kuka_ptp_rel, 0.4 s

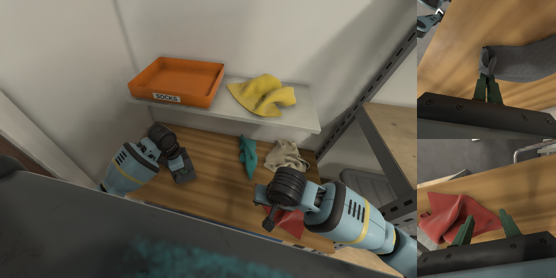R joints 50 31 -71 116 41 -97 73, 354 -112 871, 18 -1 -98, 0 100 -1, 52. L joints 26 25 -23 105 39 -100 -27, 416 211 864, 10 -20 -97, 85 53 -2, 5. Torso joints 519. Base. Head 15 47. Camera 85 21 1443, 66 18 -73, 26 -97 0

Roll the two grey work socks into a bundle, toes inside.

R: GRIP(51.2)
L: PTP_REL {A1 3.31, A2 -0.56, A3 1.86, A4 -9.44, A5 4.90, A6 1.11, A7 -4.84}
L: GRIP(5.1)
